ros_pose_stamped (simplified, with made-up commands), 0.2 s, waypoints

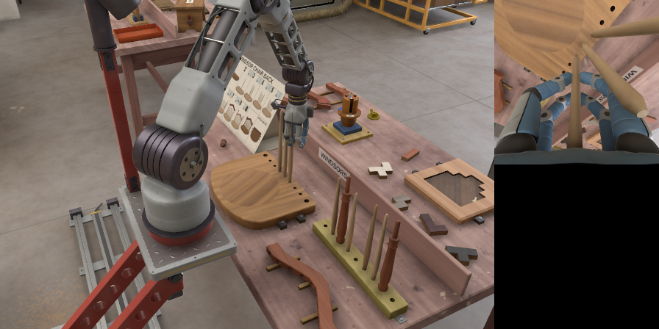R 667 267 215, 2 -2 -100, 77 64 0, 7, tips 18 -12 145, 18 11 146, -18 4 146, -18 -7 146. Base. Camera -4 -823 1012, 34 75 -57, 91 -42 -2
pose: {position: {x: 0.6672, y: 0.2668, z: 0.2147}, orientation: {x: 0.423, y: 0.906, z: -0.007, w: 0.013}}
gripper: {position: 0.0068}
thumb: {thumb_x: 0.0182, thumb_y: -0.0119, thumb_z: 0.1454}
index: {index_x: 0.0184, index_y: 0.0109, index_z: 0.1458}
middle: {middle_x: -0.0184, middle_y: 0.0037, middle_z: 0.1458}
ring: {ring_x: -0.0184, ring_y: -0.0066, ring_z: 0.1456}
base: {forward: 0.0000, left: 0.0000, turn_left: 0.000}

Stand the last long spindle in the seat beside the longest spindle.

pose: {position: {x: 0.6652, y: 0.2661, z: 0.1967}, orientation: {x: 0.423, y: 0.906, z: -0.010, w: 0.013}}
gripper: {position: 0.0000}
thumb: {thumb_x: 0.0183, thumb_y: 0.0009, thumb_z: 0.1390}
index: {index_x: 0.0184, index_y: -0.0104, index_z: 0.1353}
middle: {middle_x: -0.0184, middle_y: -0.0178, middle_z: 0.1331}
ring: {ring_x: -0.0184, ring_y: 0.0142, ring_z: 0.1343}
base: {forward: 0.0000, left: -0.0001, turn_left: 0.000}
